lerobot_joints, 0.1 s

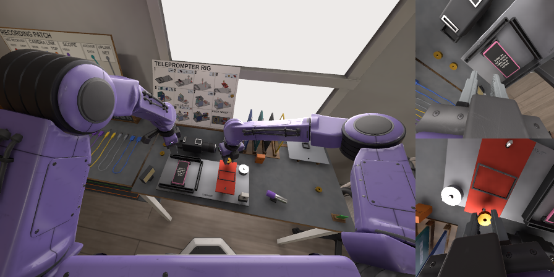R joints 99 28 60 97 -64 -75 -112, 491 -97 908, 0 0 -100, -32 95 0, 25. L joints 134 -12 5 96 19 -45 -47, 519 159 957, -1 1 -100, -91 -43 0, 29. Torso joints 820. Base. Head 0 52. Camera 126 0 1530, 62 0 -78, 0 -100 0
{"right_j1.pos": 99.1, "right_j2.pos": 27.8, "right_j3.pos": 59.8, "right_j4.pos": 96.5, "right_j5.pos": -63.6, "right_j6.pos": -74.7, "right_j7.pos": -112.4, "right_grip.pos": 27, "left_j1.pos": 134.2, "left_j2.pos": -12.1, "left_j3.pos": 4.6, "left_j4.pos": 95.6, "left_j5.pos": 19.2, "left_j6.pos": -44.5, "left_j7.pos": -47.3, "left_grip.pos": 31, "t1.pos": 820.1, "forward.pos": 0.0, "left.pos": 0.0, "turn_left.pos": 0.0, "pan.pos": 0.0, "tilt.pos": 51.5}

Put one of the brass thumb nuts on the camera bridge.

{"right_j1.pos": 98.6, "right_j2.pos": 27.7, "right_j3.pos": 59.7, "right_j4.pos": 96.2, "right_j5.pos": -64.0, "right_j6.pos": -74.3, "right_j7.pos": -113.1, "right_grip.pos": 0, "left_j1.pos": 134.2, "left_j2.pos": -12.1, "left_j3.pos": 4.6, "left_j4.pos": 95.6, "left_j5.pos": 19.2, "left_j6.pos": -44.5, "left_j7.pos": -47.4, "left_grip.pos": 31, "t1.pos": 820.1, "forward.pos": 0.0, "left.pos": 0.0, "turn_left.pos": 0.0, "pan.pos": 0.0, "tilt.pos": 51.5}
